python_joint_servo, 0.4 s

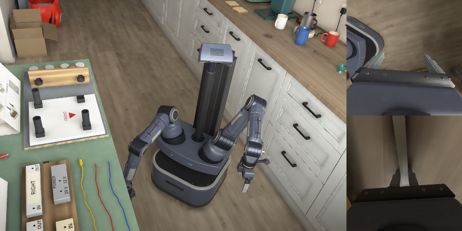R joints 0 94 -29 78 49 12 69, 447 -240 23, 0 0 -100, -91 42 0, 21. L joints 18 0 -1 89 -19 84 101, 355 417 636, 0 0 -100, 87 50 0, 110. Torso joints 22. Base. Camera 1496 555 1879, -70 -35 -63, -51 86 9
right.servo_j([-0.003, 1.642, -0.514, 1.354, 0.847, 0.217, 1.211])
right.gripper.move(0.021)
left.servo_j([0.318, -0.004, -0.023, 1.556, -0.326, 1.471, 1.764])
left.gripper.move(0.110)
torso.move(0.022)
base.move(0.000, 0.000, 0.000)

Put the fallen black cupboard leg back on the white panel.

right.servo_j([0.028, 1.616, -0.444, 1.441, 0.852, 0.122, 1.166])
right.gripper.move(0.000)
